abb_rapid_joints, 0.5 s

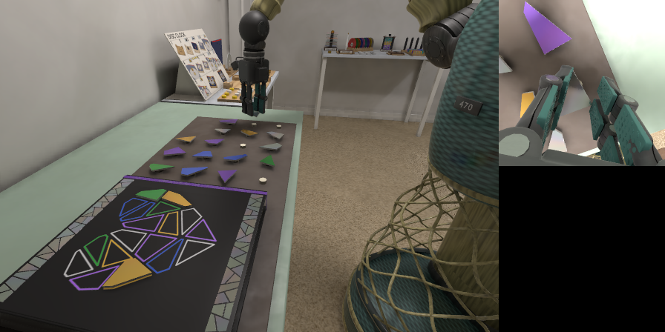R joints 152 29 2 122 -47 -38 91, 602 -356 846, 0 0 -100, -89 -45 0, 33. Torso joints 510. Camera 743 477 1110, -13 -86 -50, -99 15 0
MoveAbsJ [152.4,29.4,1.5,122.1,-47.1,-37.6,90.7], vmax, fine, tool0;
g_MoveTo 33.2;
Set_torso [510.2];

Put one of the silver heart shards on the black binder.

MoveAbsJ [148.3,25.9,12.6,120.0,-47.0,-40.7,84.6], vmax, fine, tool0;
g_MoveTo 29.5;
